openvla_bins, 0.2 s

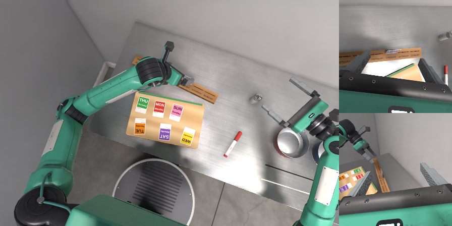R 350 -59 685, -64 -68 36, 72 -70 -5, 110. L 41 -161 860, 50 -14 85, 73 61 -32, 110. Camera 990, 1 -20 -98

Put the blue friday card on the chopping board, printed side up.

128 128 128 128 128 128 255 142 133 142 136 117 114 255
